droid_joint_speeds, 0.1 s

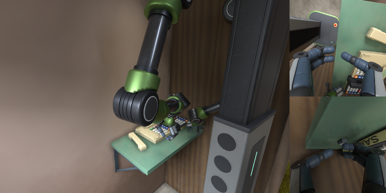R joints -25 -24 79 -48 -82 12, 304 -296 818, 61 -36 -70, 62 77 14, 20, tips 0 -19 130, 12 18 131, -12 18 131. L joints -71 -36 117 -40 -76 -92, 197 96 928, 0 0 -100, 99 15 0, 14, tips 0 16 130, 12 -15 131, -12 -14 130. Torso joints 826. Base. Camera -318 615 1392, 77 -56 -30, -59 -81 0

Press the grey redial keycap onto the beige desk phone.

[-0.04, -0.09, 0.18, 0.03, -0.09, -0.05, 0.84, 0.000, 0.000, 0.000, 0.000, 0.000, 0.000, 0.000, 0.000, 0.000, 0.00, 0.00, 0.00, 0.00, 0.00, 0.00, 0.88, 0.000, 0.000, 0.000, 0.000, 0.000, 0.000, 0.000, 0.000, 0.000, 0.000, 0.000, 0.000, 0.00]
